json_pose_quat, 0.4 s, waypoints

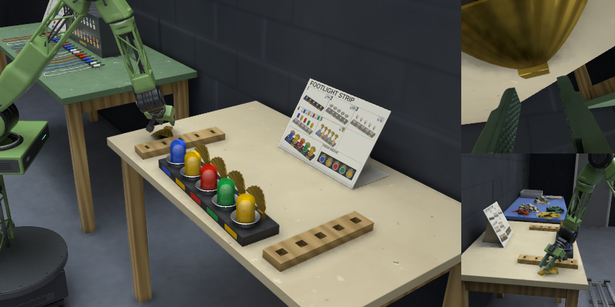R 716 124 36, 17 69 -70, -97 23 0, 40. Base. Camera 989 -2031 959, 0 90 -44, 100 1 0
{"arm": {"position": [0.716, 0.124, 0.036], "rotation": [0.304, -0.572, 0.723, 0.239], "gripper": 0.040}, "base": [0.000, 0.000, 0.000]}

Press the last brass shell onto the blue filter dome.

{"arm": {"position": [0.716, 0.126, 0.016], "rotation": [0.300, -0.573, 0.724, 0.238]}}
